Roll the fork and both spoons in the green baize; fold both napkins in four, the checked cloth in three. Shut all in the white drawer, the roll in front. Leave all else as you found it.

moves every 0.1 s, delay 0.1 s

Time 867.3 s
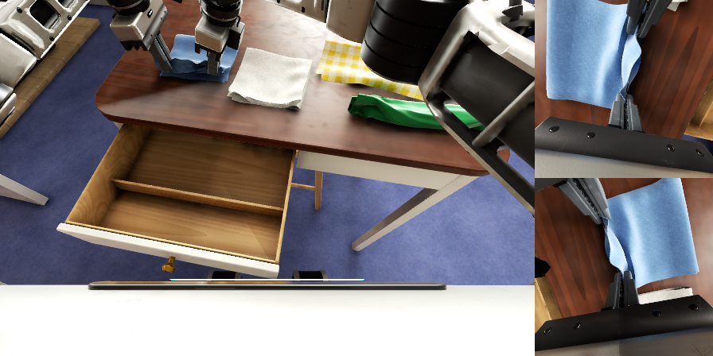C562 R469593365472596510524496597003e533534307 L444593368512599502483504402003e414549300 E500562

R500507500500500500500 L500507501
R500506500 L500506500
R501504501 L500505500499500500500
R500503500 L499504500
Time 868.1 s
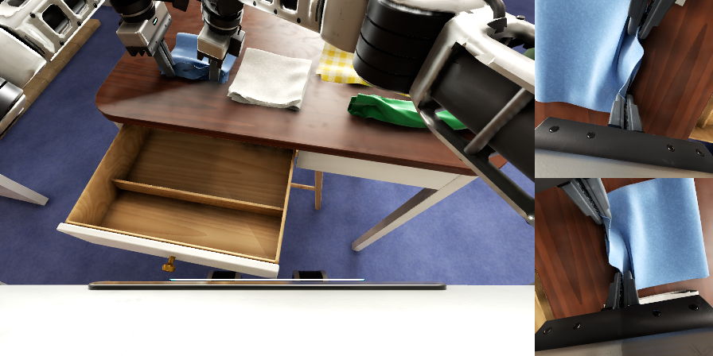C562 R469596366472596511524496597003e532536307 L444596369511599502483504402003e414550300 E500562

R500503496 L499503495
R499503494 L498503494
R499503493 L498503494
R499503493 L498503493
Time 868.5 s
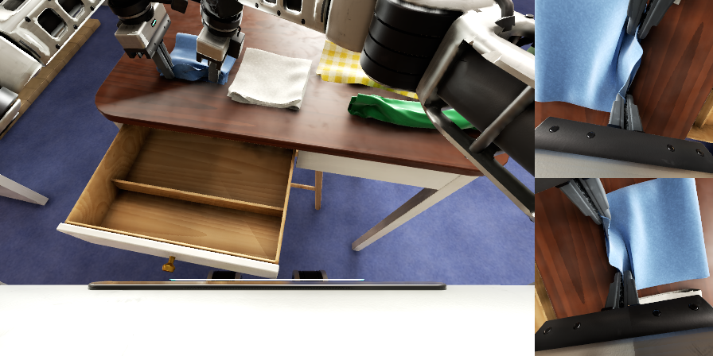C562 R469596364472595511524496597003e534536307 L444596367511599502483504402003e413551299 E500562

R499503493 L498503493
R499503493 L498503493
R500503495 L499503494
R500503496 L499503496
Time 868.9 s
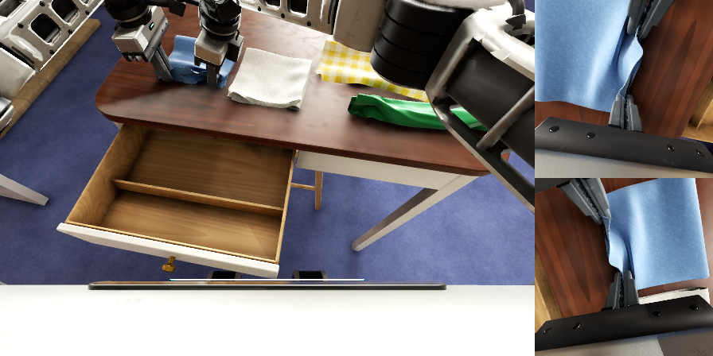C562 R468596361472595511524496597003e538536308 L443596364511599502483504402003e410552297 E500562

hold
hold
hold
R499503497 L499503497
R499503493498500499500 L498503494
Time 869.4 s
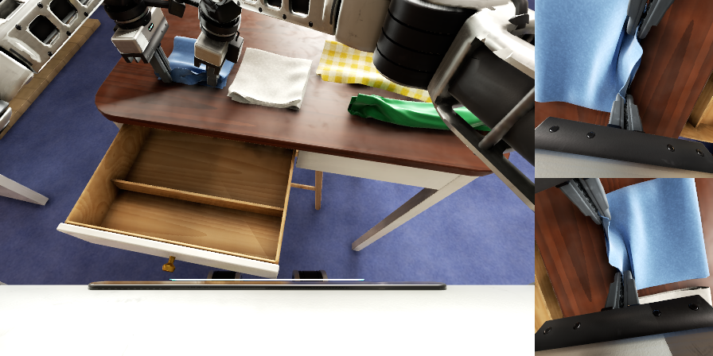C562 R468596361472595511524496597003e538536308 L443596364511599502483504402003e409552297 E500562

R498503489498500497500 L497503489
R498503485498500496500 L497503485499500501500
R497503482498499496500 L496503483
R497504482498499496500e501495500 L496503482
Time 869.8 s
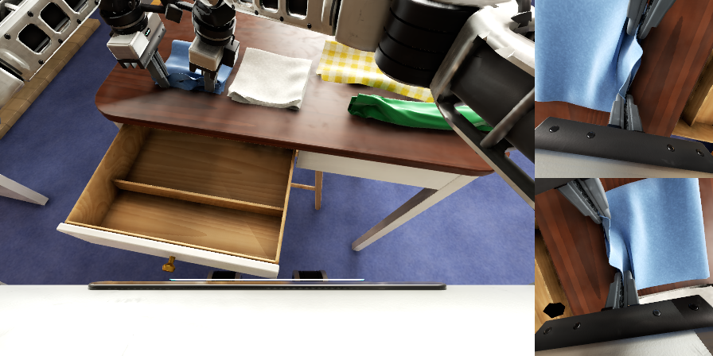C562 R467596355476597509523497597003e538535308 L442596358510599502483504402003e405554293 E500562

R497504482498499496500 L496503482
R497503481498499496500 L496503482
R497503481498500496500 L497503481499500501500
R497504481498500496500 L496503481
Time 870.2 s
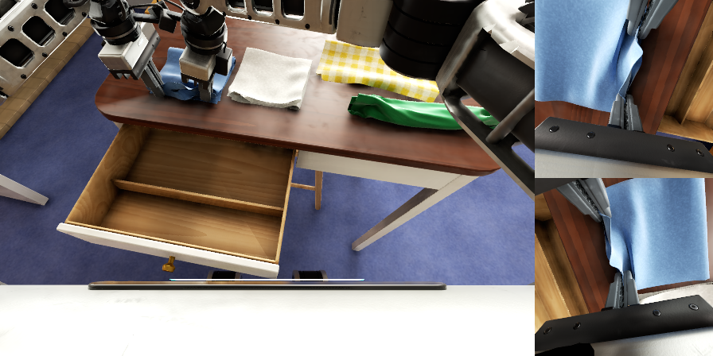C562 R466596348481598507522497597003e538533309 L441596351510599502483504402003e400555288 E500562

R497504481498499496500 L496503482498500501500
R497503481498499496500 L496503482
R497503482498499496500 L496503482
R497503483498500496500 L497503483
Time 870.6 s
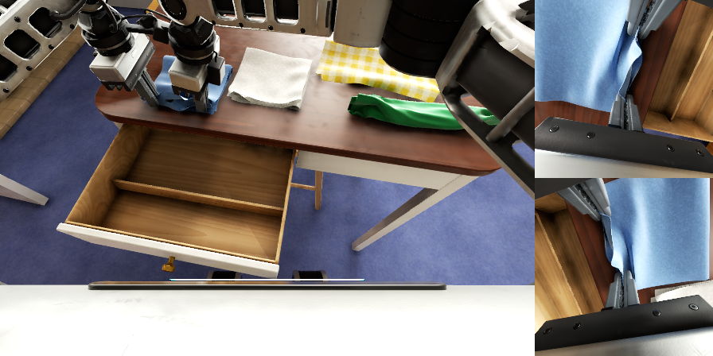C562 R465596341486599506521497598003e538532308 L440596344509600501483503402003e396556285 E500562

R498503487498500496500 L498503487
R499504491 L498503491
hold
L499503498499500501500
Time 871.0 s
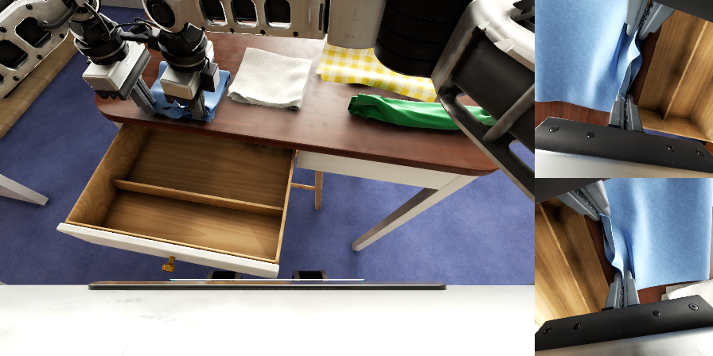C562 R464596337490599504521498598003e536532308 L439596340509600501483503402003e393556282 E500562

R500503498
hold
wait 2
L500501500
L500499500
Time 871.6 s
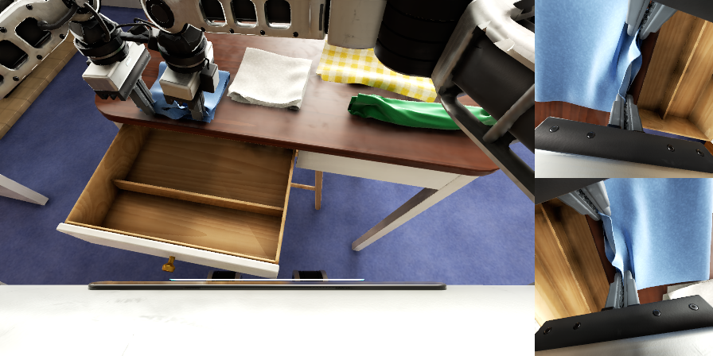C562 R464596336490599504521498598003e536532308 L439596340509600501483503402003e393556282 E500562

L500497502
L501496505
L502497507
L502499509
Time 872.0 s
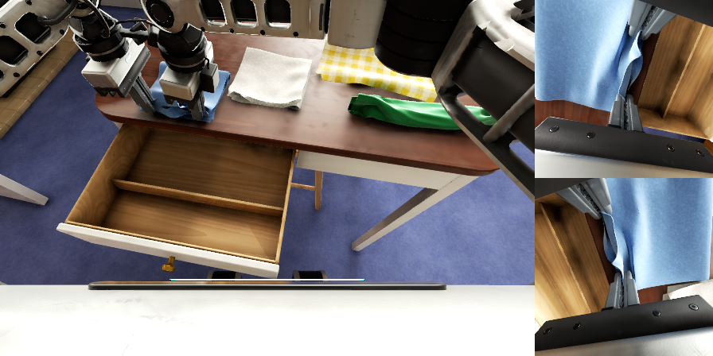C562 R464596336490599504521498598003e536532308 L439595341509600500483502402003e394555283 E500562

L502500510
L502500509
L502502507
L501504505
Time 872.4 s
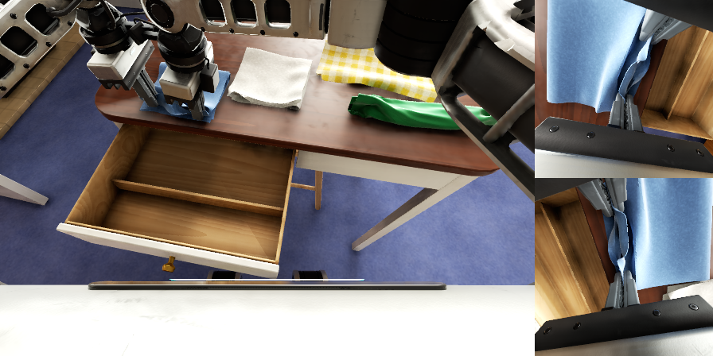C562 R464596336490599504521498598003e536532308 L440595345509600500483502402003e397555286 E500562

L501505503
L500505501
hold
hold
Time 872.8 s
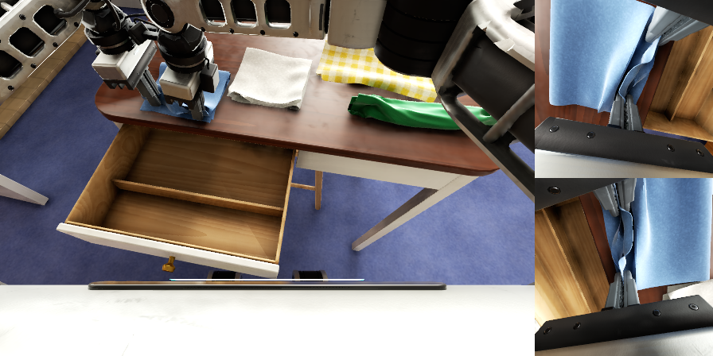C562 R464596336490599504521498598003e536532308 L441596346509600501483502402003e397556286 E500562

R500501500 L500503501
R500499501
R501497504
R501496506
R502497509
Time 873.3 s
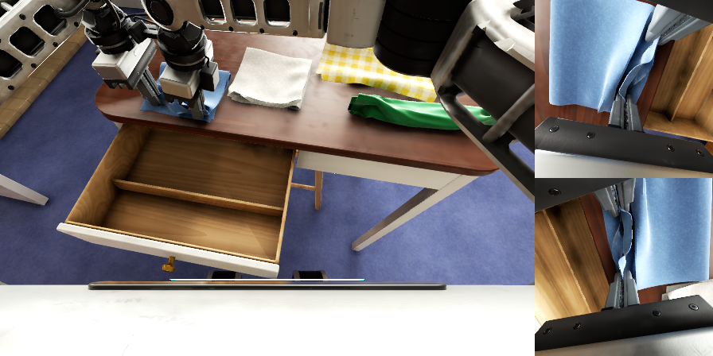C562 R464595337490599504521498598003e536531308 L441596346509600500483502402003e397556286 E500562

R502499511
R502502510
R501505507
R500506504
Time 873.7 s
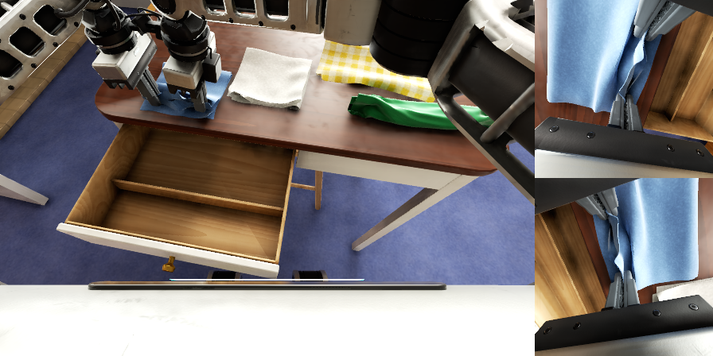C562 R465595341490599503521499598003e535532308 L441596346509600500483502402003e397556286 E500562

R500505502
R500504501
hold
hold
R500503498500500499531 L499503498499500500531
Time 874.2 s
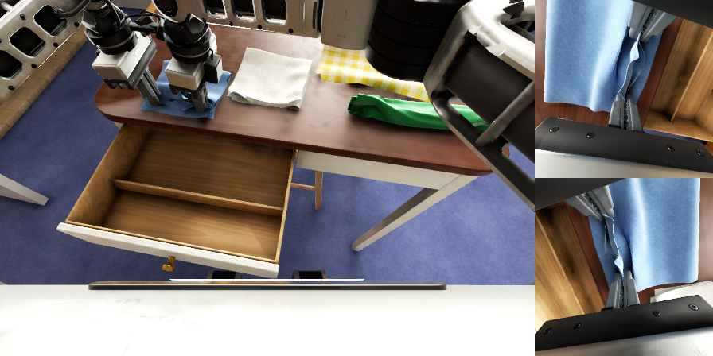C562 R465596342490599504521498598003e534533308 L441596346509600501483502402003e397556286 E500562

R500503496499499499500 L499503495
R499503492 L498502492
R499503490 L498502489
R498503488499499499500 L498502487499500501500
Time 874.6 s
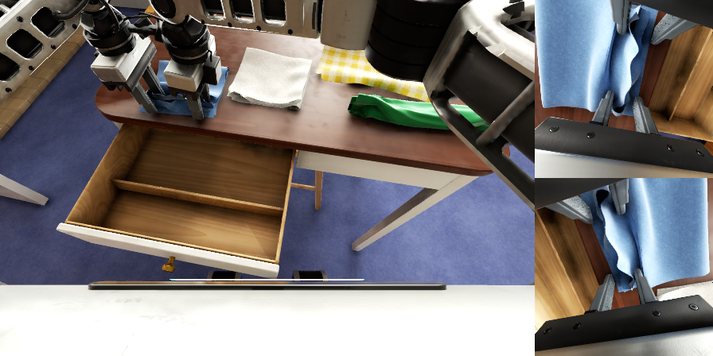C562 R465596340491600503520499598034e534533308 L440596344509600500483502402033e396556285 E500562

R498503487e498497501 L497502487
R497503486499499499500 L497502487
R498503486499499499500 L497502487
R498503487499499499500 L498503488500500501500
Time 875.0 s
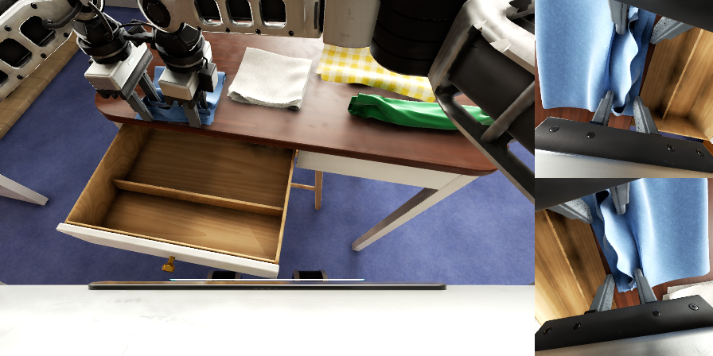C562 R464596335492600503519498598034e535531308 L439596338508600500483501402034e393556281 E500562

R498503488500499499500 L498503489501500501500
R498504491503499498500 L498503491504500499500
R499504493507500498500 L499503494507500498500
R499504495509500498500 L499504496509500498500
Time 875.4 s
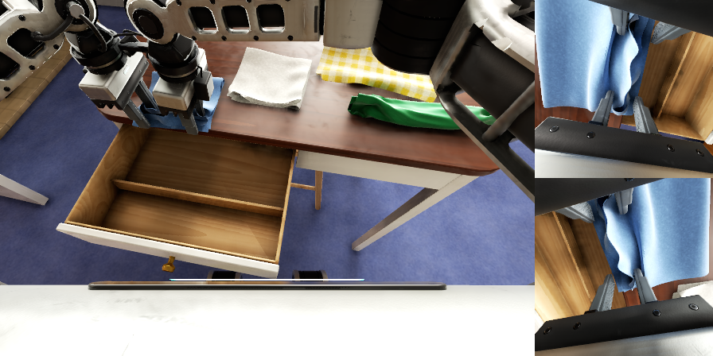C562 R463596331494600506517495598034e535531308 L439596335508600504483505402034e390556278 E500562

R500504497510500498500 L499503497510500498500
R500504497508500499500 L499503497508500499500
R500503497505500499500 L500503498505500499500
hold
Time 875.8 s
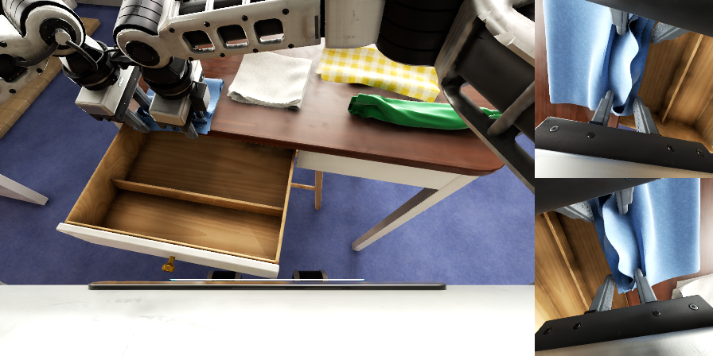C562 R463597330496598521517480597034e535528308 L438597334510598518483520404034e385556271 E500562

R500503499500500500500
hold
R500502499
R500502499499500500506 L500502499500500500514
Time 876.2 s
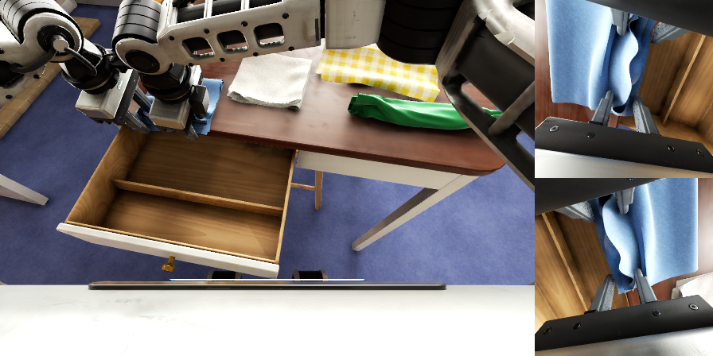C562 R463597330497597522517479596034e534528308 L438597334510598520483521404034e385556270 E500562

R500503499500500500500
L500502499502500500500
R500502499501500500500 L499502498503500499500
R500503498501500499500 L499502497503500499500
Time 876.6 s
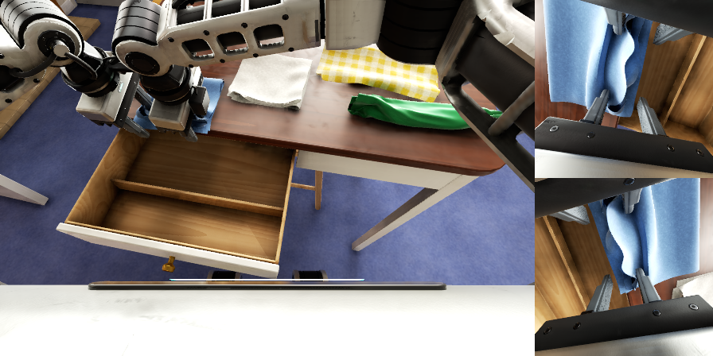C562 R463597329497597523517477596040e534528308 L438598333511597522483524404048e384556269 E500562

R500503498501500499500 L500502497503500499500
R500503498501500500500 L500502498502500499500
L500502499501500500500
hold
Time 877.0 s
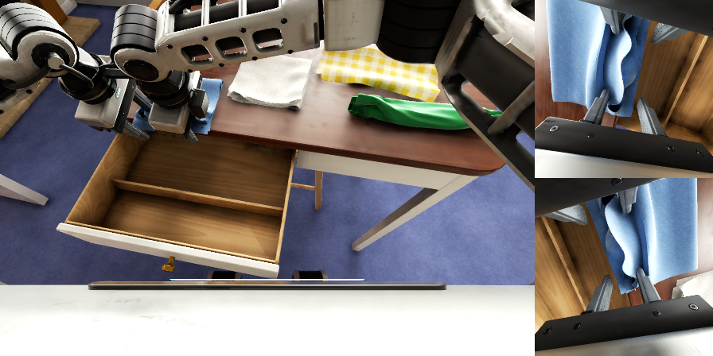C562 R463597329497597526517475595041e534528308 L438598332512596526483528405048e382555267 E500562

hold
R500502499499500500496 L500502499499500500496
hold
L499502499499500500496
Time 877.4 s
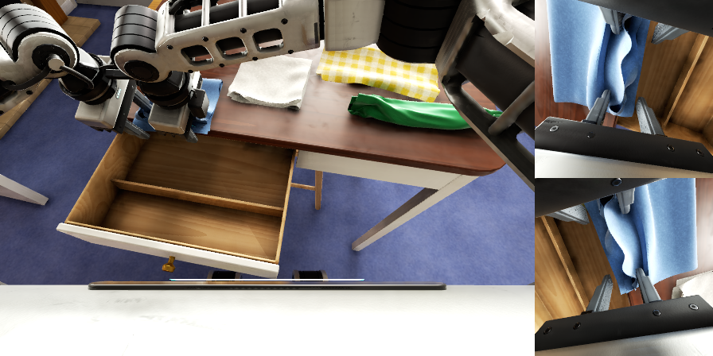C562 R463597329498597526517475595037e534528308 L438598332511596526483528405044e382555267 E500562

R500503498499500500496
L500503499499500500496
R500503498499500500496
L500503499499500500496
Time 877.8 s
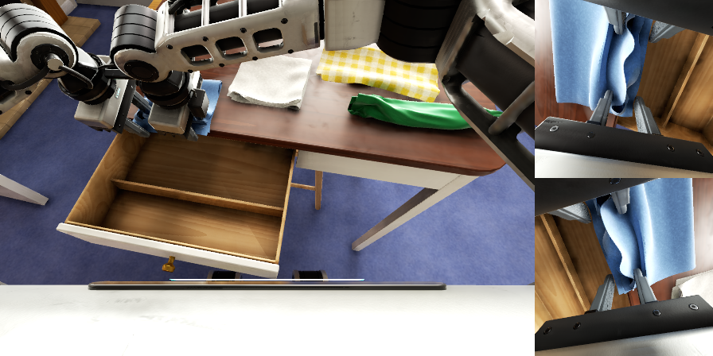C562 R463597329498596526517475595030e534528308 L438598332511596527483528406037e382555266 E500562

R499503499499500500496
L500504499499500500496
R500504498498500500496
L499504499498500500496
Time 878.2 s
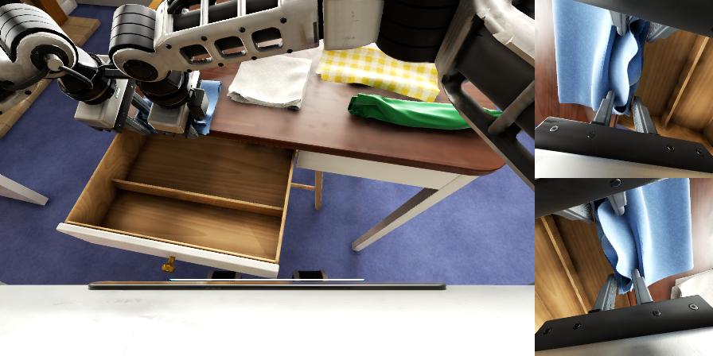C562 R463597329498597526517475595024e534528308 L438597333511595528483529406030e382555266 E500562

R500504499499500500496
L500504498498500500496
R500505498499500500496
L499505499498500500496
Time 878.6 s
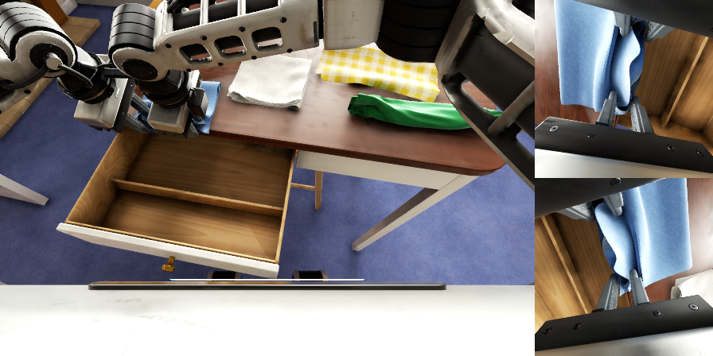C562 R463597329498596526517474595018e534527308 L438597333512596527483529406024e382555267 E500562

R500505499498500501496 L499505499
L499505499499500500496
R500505499499500500496
L499506498498500500496
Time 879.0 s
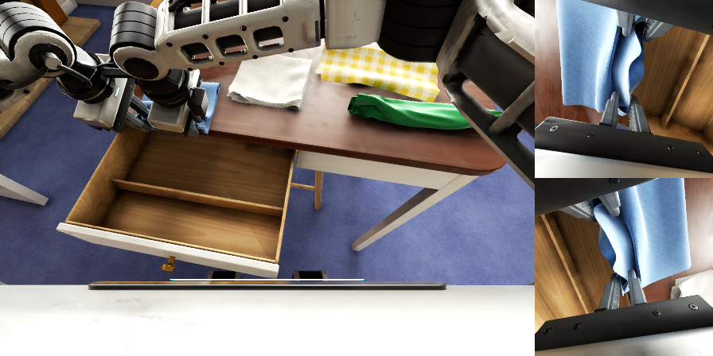C562 R463596329497596526517475595013e534527308 L438597333512595528483530406018e382555266 E500562

R500506499499500500497
L500506498498500500496
R500506499498500500497
R500506499498500500506 L499506498498500500497
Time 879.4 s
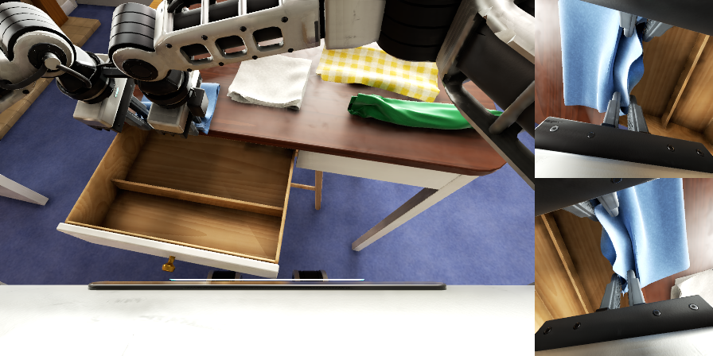C562 R463596329497596526517474595012e534527308 L438597333512595528483530406013e382555266 E500562

R500506499499500500506
L499506499498500501497
R500506500499500500506 L499506499498500501497
L500506499498500500497
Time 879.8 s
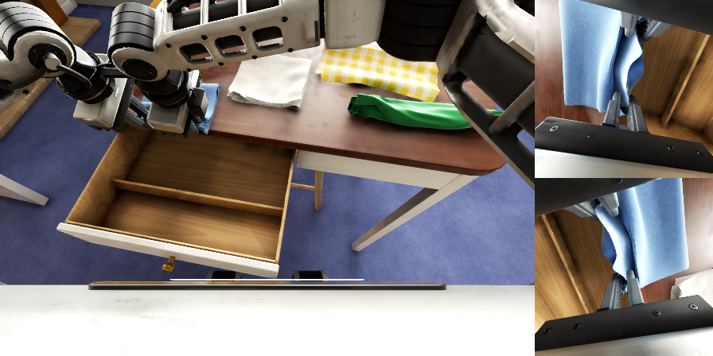C562 R463596329498596526517474595010e534527308 L438597333512595528483530406012e382555267 E500562

hold
L499506499498500500497
hold
L499505499
R500505500
hold
R500505500498500500506
L500504499
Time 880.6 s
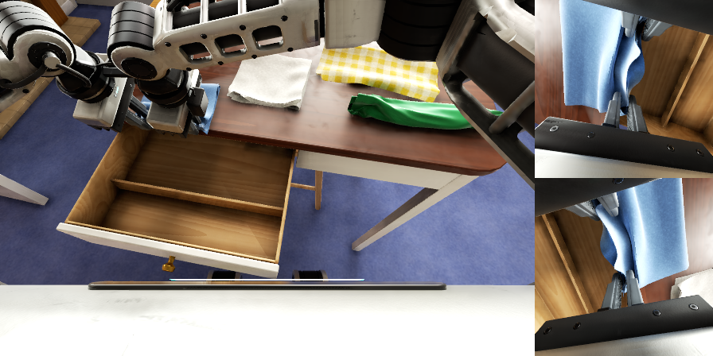C562 R463596329498597526517475595010e534527308 L438597333512595528483529406012e382555266 E500562

hold
L499504500498500500497
hold
R499505500
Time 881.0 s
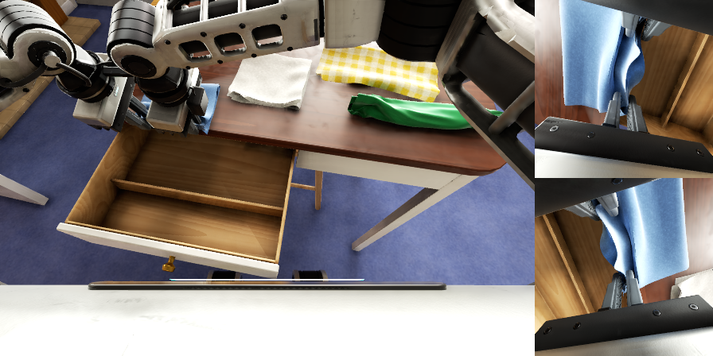C562 R463596329498597525517475595009e534527308 L438597333512596527483529406011e382555267 E500562

L500503499
R500504500500500501506
L499503500
hold
R500505500499500500506 L499502500
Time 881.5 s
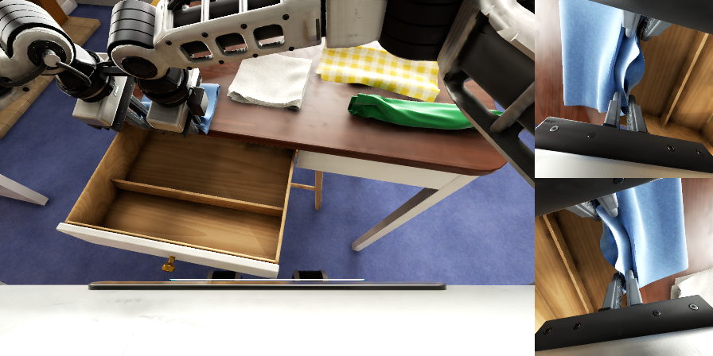C562 R463596329497597526517475595008e534527308 L438596333512596526483528405011e382555267 E500562

R500504500
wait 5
R500503500 L500501501
R500501500498500500500 L500499501499500501500
R500498501498500500506 L500495501498500501500
R500494501498500501500 L500491501497500500497
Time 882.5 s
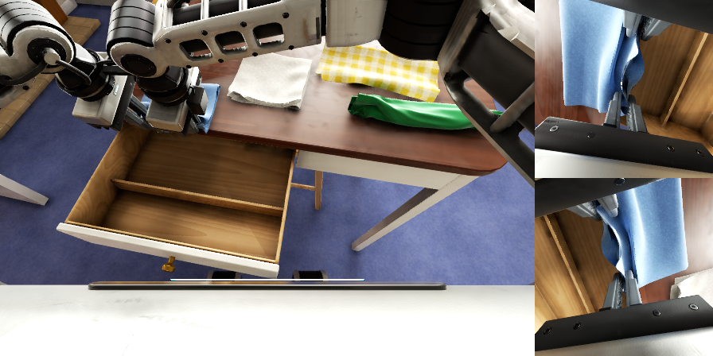C562 R463595329498597524517476596006e534527308 L438596332511596525483527405010e383555268 E500562

R500491500497500501506 L500489501497500500500
R500489500497500500506 L500488501497500501500
R500488501497500500500e500492500 L500487501497500501497e502498506
R500488501497500501500 L500488501497500501500e506501508
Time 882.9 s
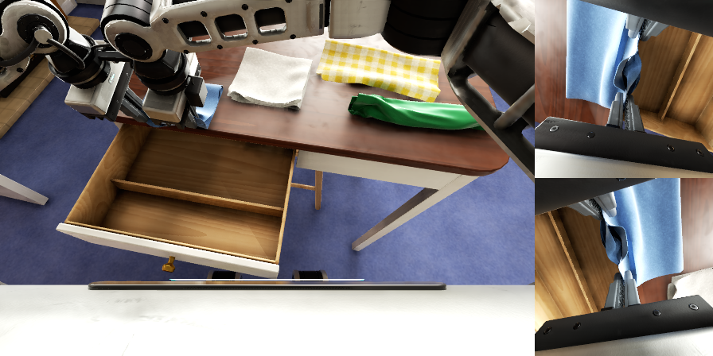C562 R463591329497598521517480597004e535525308 L438591333511597521483522404003e384554271 E500562

R500489501498500501500 L500489502497500501500e505500508
R500490501498500500500 L500491502497500500500
R500493501498500500500 L500493501498500500500
R500496500 L501496500499500500506
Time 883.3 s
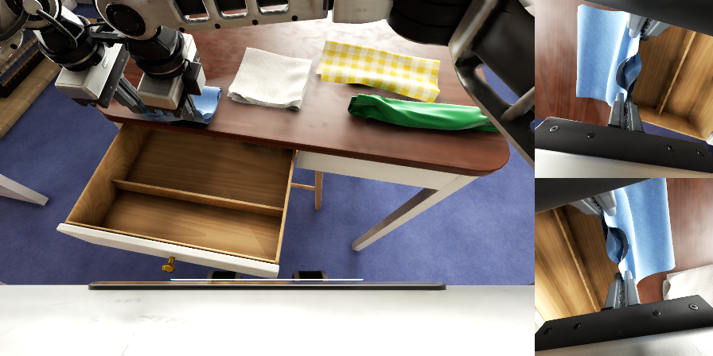C562 R463587329496598517517484597004e536523308 L438587333510598517483518403003e386554274 E500562

R500498500
R500499500
L499500500
hold
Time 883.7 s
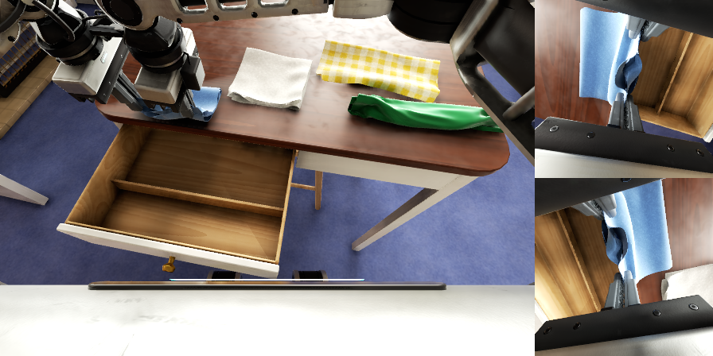C562 R463586329496599517517484597004e536523308 L439586333510598516483518403003e386553274 E500562

L500500500
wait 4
L500500501
hold
hold
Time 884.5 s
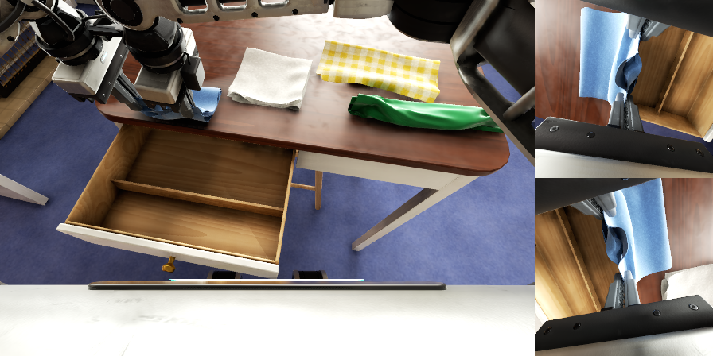C562 R463586329496599517517484597004e536523308 L439586333510598516483518403003e386553274 E500562

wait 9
R499497500499500500500 L499497499499500501500
R498492499498500500500 L498492499497500501500
R496485498497500501500 L496486499496500501500
R494481498496500501500 L495481498495500501500e499487507
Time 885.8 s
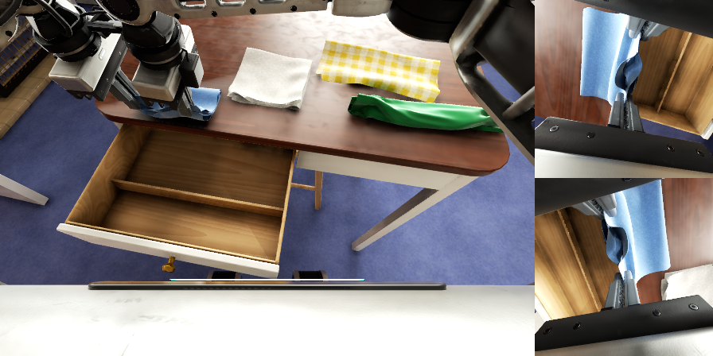C562 R462584329496599515517486598004e535522308 L438584333509599514483515403003e387552276 E500562

R493479497495500501500 L494478497494500501500e497481507
R493479496496500500500 L493479496494500501500e496481505
R492481496497500500500 L492481495496500500500e495481502
R492483494497500501500 L492483495497500500500e493483498
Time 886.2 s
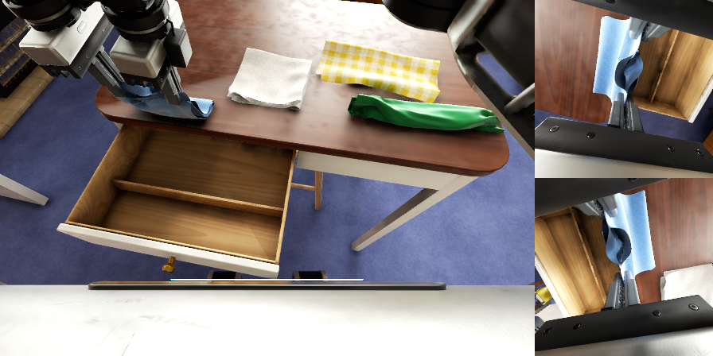C562 R460576328495599509517492598004e533519307 L436576332508599507483508402003e386546278 E500562

R492485494 L492485494e493481497
R492487495498500500500 L492487494498500501500e493483496
R493494496 L493494496e495489496
R495501498499500500500 L495501498498500500500e497494497
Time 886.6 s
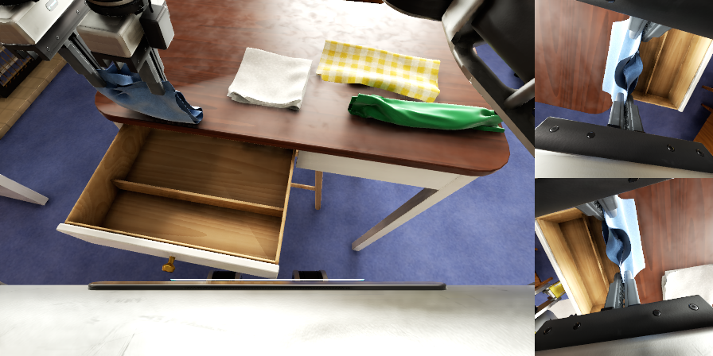C562 R456568326494600505517496598004e529516305 L432568329507600503483504402003e382537277 E500562

R497509499 L497509500
R498514501 L497514501
R499517503 L498517502
R500518504 L500518503
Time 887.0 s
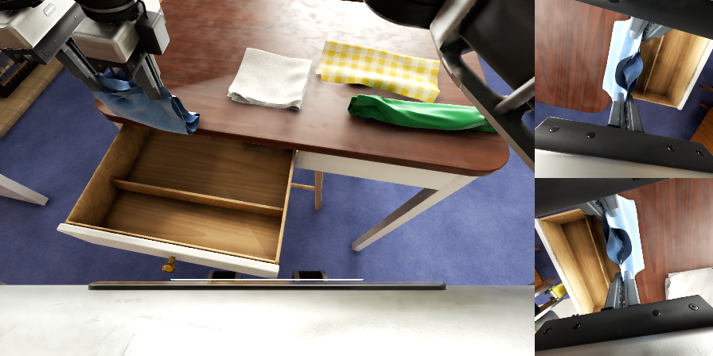C562 R454573325494600505517496598004e528520305 L430573329507600502483503402003e382538275 E500562

R500519503 L501519504
R500519504 L501519504501500500500
R501520504 L500519504
R501519503 L500519503
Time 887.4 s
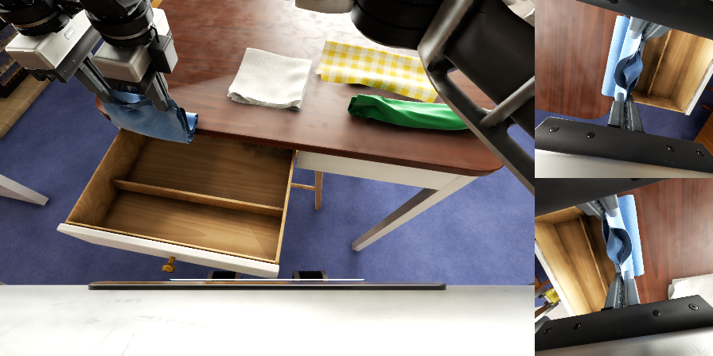C562 R454580327494600505517496598004e527523305 L430580331507600502483503402003e382540275 E500562

R501517503 L501517502
R500515502 L500515502
R500513500e498503500 L500513501
R500512500 L500512500
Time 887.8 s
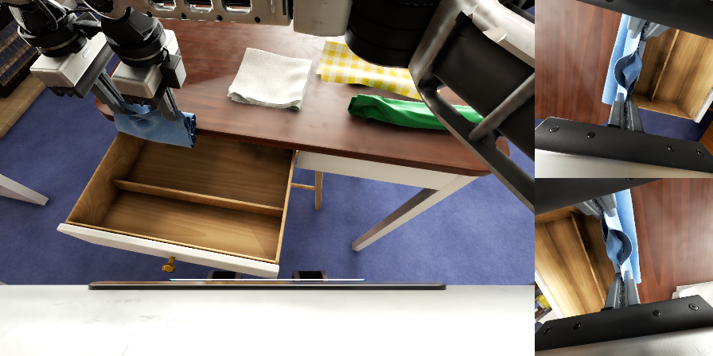C562 R455588328494600505517497598004e527527305 L430588332507600502483504402003e382544274 E500562

R500508500 L500509500
R500505500 L500505501
R500503500 L500503500
hold
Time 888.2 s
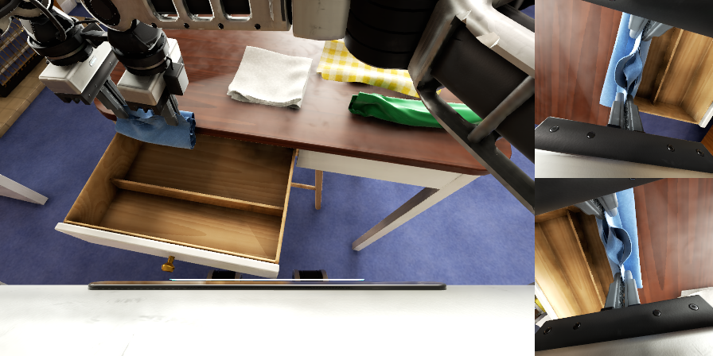C562 R455590328494600505517496598004e527528305 L430590332507600503483504402003e382544274 E500562

hold
hold
R500496499 L500497499
R499492498 L499492497
R499485495 L499485495e497492497
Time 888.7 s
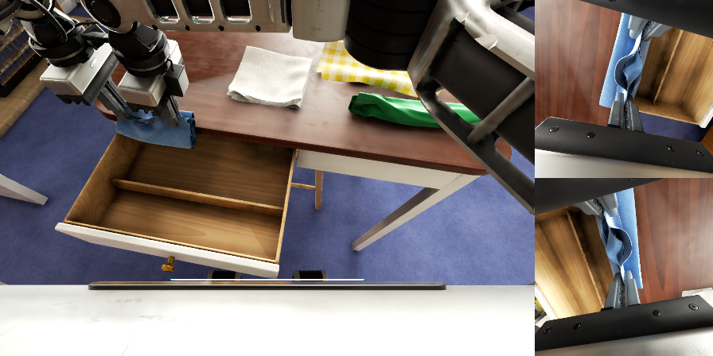C562 R455590328494600505517496598004e527527305 L430590332507600502483504402003e382543274 E500562

R499480492 L499480493e496488497
R499477492 L499477492e496489497
R498476492 L498476491
R498476492 L498476492
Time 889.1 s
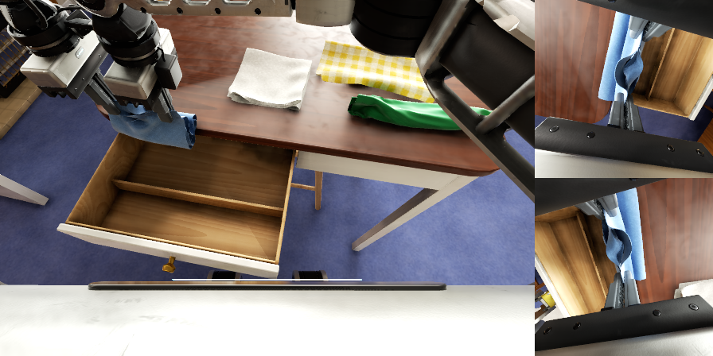C562 R454584325494600505517496598004e527524305 L430584329507600503483504402003e381541273 E500562

R499477492 L499477492
R499479492 L499478493
R499479493 L499479493
R499479493 L499480493
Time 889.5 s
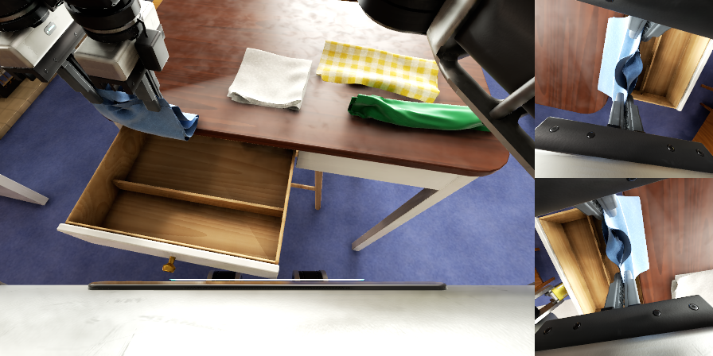C562 R454573322494600505517496598004e528519305 L429573326507600503483504402003e379538272 E500562

R499480493 L499480493
R499485494 L499485494
R499491495 L499491496
R499500497 L499500498
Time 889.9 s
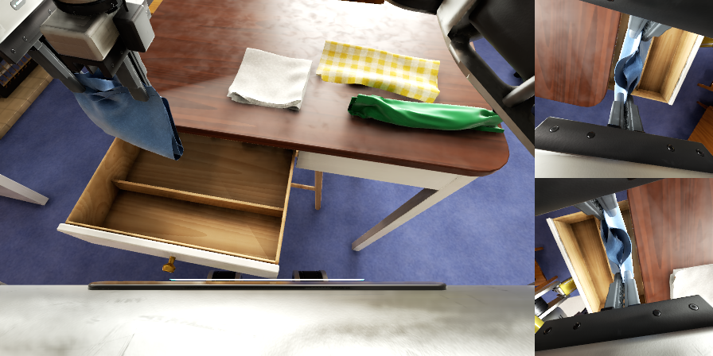C562 R453565319494600505517496598004e528514304 L429565323507600503483504402003e379535271 E500562

R499506499 L500506499
R500511501 L500510500
R500512501 L500512501
R501513503 L501514503
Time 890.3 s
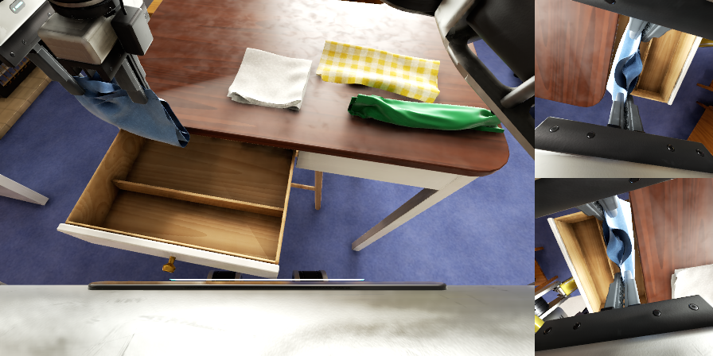C562 R453567318494600505517496598004e527516305 L429567322507600502483504402003e378535271 E500562

R501514505 L501514505
R501515507 L501515507
R501516508 L501516507
R502516508 L501516507
